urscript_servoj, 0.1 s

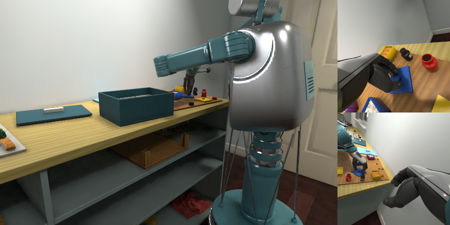R joints -3 147 -21 94 31 57 99, 499 -371 1042, -5 32 -95, 81 57 15, 48, tips 15 15 124, 21 78 126, 4 78 125. L joints 87 16 -85 107 42 -75 61, 503 -49 838, 2 -1 -100, -86 51 -2, 25, tips 15 -27 124, 24 -67 126, 6 -67 126. Torso joints 198. Base. Camera -266 1022 1068, 63 -73 -27, -75 -66 2
servoj([-0.0498, 2.5640, -0.3746, 1.6400, 0.5367, 0.9984, 1.7361]) # right
rq_move(128) # right
set_thumb([0.015, 0.015, 0.124]) # right
set_index([0.021, 0.078, 0.126]) # right
set_middle([0.004, 0.078, 0.125]) # right
servoj([1.5178, 0.2850, -1.4800, 1.8714, 0.7368, -1.3160, 1.0716]) # left
rq_move(188) # left
set_thumb([0.015, -0.027, 0.124]) # left
set_index([0.024, -0.067, 0.126]) # left
set_middle([0.006, -0.067, 0.126]) # left
set_torso([0.198])
set_base([0.000, 0.000, 0.0000])

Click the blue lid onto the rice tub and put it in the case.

servoj([-0.0511, 2.5640, -0.3740, 1.6387, 0.5367, 0.9990, 1.7365]) # right
rq_move(127) # right
set_thumb([0.016, 0.015, 0.124]) # right
set_middle([0.004, 0.079, 0.125]) # right
servoj([1.5058, 0.2850, -1.4873, 1.8657, 0.7219, -1.3061, 1.0721]) # left
rq_move(220) # left
set_thumb([0.015, -0.033, 0.124]) # left
set_index([0.024, -0.061, 0.126]) # left
set_middle([0.006, -0.062, 0.125]) # left
set_base([0.000, 0.000, -0.0001])
